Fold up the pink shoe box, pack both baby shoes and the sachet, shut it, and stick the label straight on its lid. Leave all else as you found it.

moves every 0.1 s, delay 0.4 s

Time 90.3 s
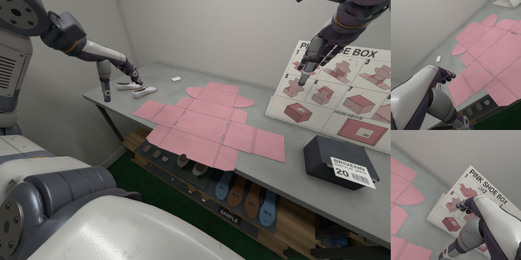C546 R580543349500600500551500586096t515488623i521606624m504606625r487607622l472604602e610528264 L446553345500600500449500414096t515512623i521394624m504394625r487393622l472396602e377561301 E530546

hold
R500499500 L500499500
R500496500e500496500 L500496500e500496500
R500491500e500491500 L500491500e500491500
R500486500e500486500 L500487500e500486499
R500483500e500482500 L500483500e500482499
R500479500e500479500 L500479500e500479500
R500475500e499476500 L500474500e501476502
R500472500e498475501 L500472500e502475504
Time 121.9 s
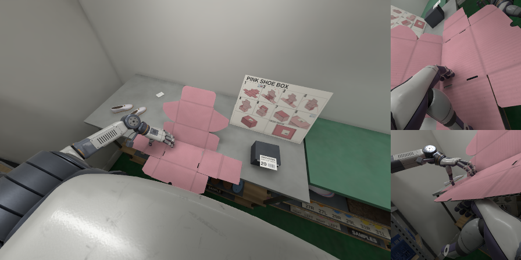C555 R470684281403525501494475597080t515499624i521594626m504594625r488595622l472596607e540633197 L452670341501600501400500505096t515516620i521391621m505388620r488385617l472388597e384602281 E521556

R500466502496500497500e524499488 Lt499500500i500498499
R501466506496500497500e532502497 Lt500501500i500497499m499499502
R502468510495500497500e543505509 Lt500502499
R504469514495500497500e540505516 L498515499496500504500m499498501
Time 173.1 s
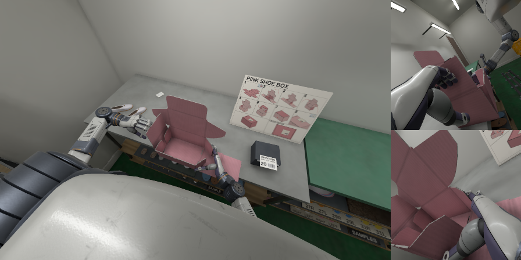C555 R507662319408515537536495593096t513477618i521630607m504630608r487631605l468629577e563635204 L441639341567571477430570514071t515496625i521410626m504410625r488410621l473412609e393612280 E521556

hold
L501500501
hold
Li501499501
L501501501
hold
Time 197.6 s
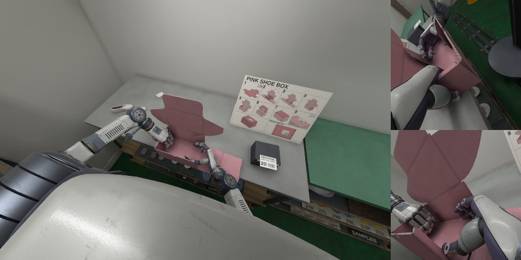C555 R501661325409523534530480593071t515504625i521590626m504590626r487590622l473592608e562637211 L455666341498600504407497536005t516451624i520430624m505431624r488431621l472410609e389606286 E521556

R536495456493506507500t500501500e515482447
R530496445494507508500e498478436
R526498439496508508500e480475431
R519503441498508507500e463474436
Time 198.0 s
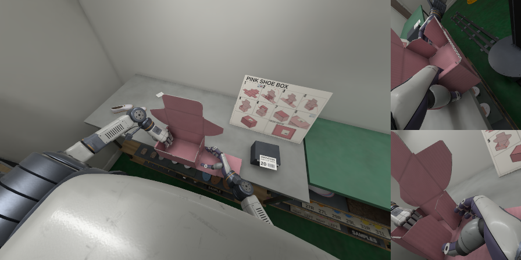C555 R516659317409523534532487594072t515503625i521590626m504591625r487590622l472592608e573634205 L454666340498600504407496536005t516451624i520430624m505431624r488431621l472410609e389606286 E521556

R513509449501508504500e454477449
R507516455503508502500e446481463
R504523458505509501500e444485475
R503529465506509500500
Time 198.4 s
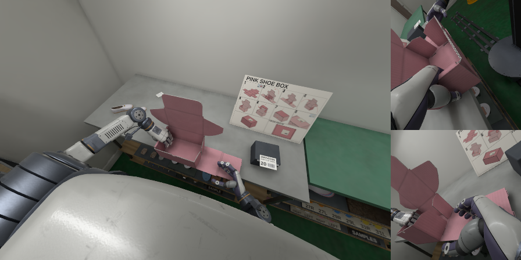C555 R528657293411516542543498590071t515504625i521590626m504590625r487590622l472592608e571623176 L454666341498600504407497536005t516451624i520430624m505431624r488431621l472410609e389606286 E521556

R503534475506508500500
R503535489506507500500r500501500
R503536502506507500500
R504532514505506499500
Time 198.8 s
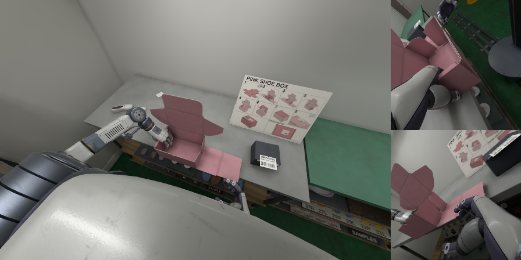C555 R531665276416512553553494585071t515504625i521590626m504590625r487590622l472592608e551617165 L454666341498600504407497536005t516450624i520430624m505431624r488431621l472410609e389606286 E521556

R504524524504505499500
R504514528503502498500
R503508527503501498500e504513522
R503503521
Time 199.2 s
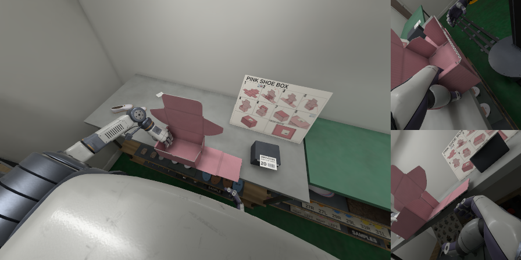C555 R532676274421508561560487579071t515504625i521590626m504590625r487591622l472592608e542620170 L454666341498600504407497536005t516450624i520430624m505431624r488431621l472410609e389606286 E521556

R502502512500500499500
R501501505
hold
hold
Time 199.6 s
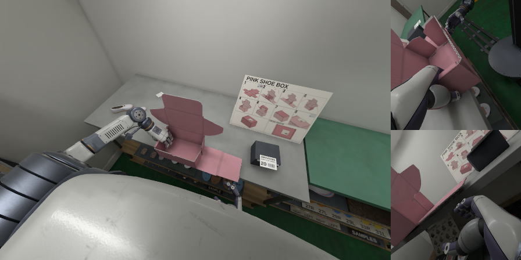C555 R534681284423506564562482576071t515504625i521590626m504590625r487591622l472592608e541627182 L454666341498600504407497536005t516450624i520430624m505431624r488431621l472410609e389606286 E521556

hold
hold
R500500501
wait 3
R500500505500507500500 L501514500498500503500
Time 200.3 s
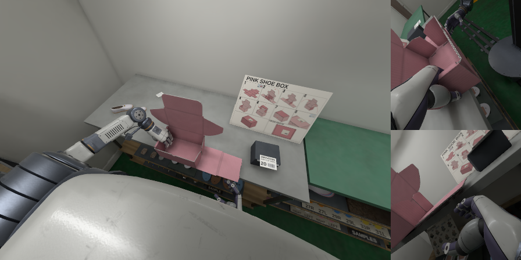C555 R534681284423507564562481576071t515504625i521590626m504590625r487591622l472592608e541627182 L454666341498600504407497536005t516450624i520430624m505431624r488431621l472410609e389606286 E521556

R499498509500513500500e477496501 L501514499499499504500
R498492510500515498500e476493498 L500514499499499505500
R499485510501512494500e485492493 L500514499499499505500
R501477508503504489500e500492486
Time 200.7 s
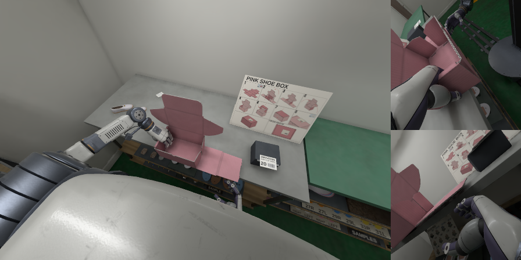C555 R534681284423507564562481576071t515504625i521590626m504590625r487591622l472592608e541627182 L454666341498600504407497536005t516450624i520430624m505431624r488431621l472410609e389606286 E521556

R503471506504497485500e513494483 L500514499498500503500
R504471506504492483500
R504476506504491482500
R503479508504490482500
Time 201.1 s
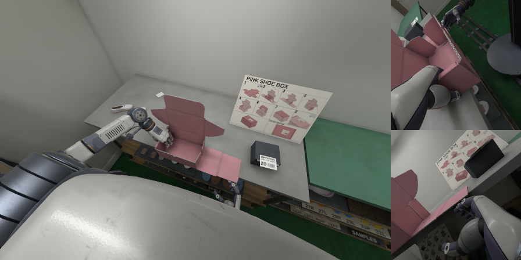C555 R534677287436509576573477564071t515504625i521590626m504590625r487591622l472592608e534624180 L455666340493600506407491536005t516450624i520430625m505431625r488431622l472410609e389606286 E521556

R503481509505489483500
R502482511505488483500
R502484511505488484500
R501483511506488484500
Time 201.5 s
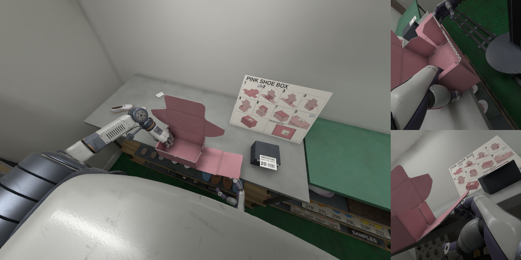C555 R535667289432520571559458569071t515504625i521590626m504590625r487591622l472592608e542623175 L454666340492600506407491536005t516450624i520430625m505431625r488431621l472410609e389606287 E521556

R500483511506488484500
R499484512506488485500i500501499
R498485513506487485500
R497485513507486486500
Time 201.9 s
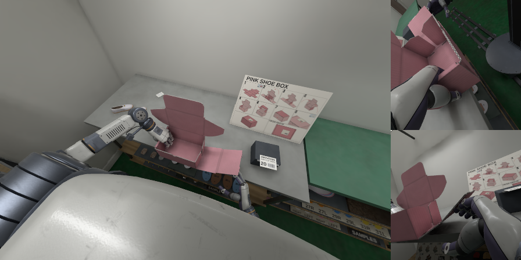C555 R536661291428530563540444573071t515504625i521589626m504590625r487591622l472592608e550624175 L454666340493600505407491536005t516450624i520430625m505431624r488431621l473410609e389606287 E521556

R496485514508486486500
R494485514508486486500i501502500
R493485515508486486500
R492486516508486487500
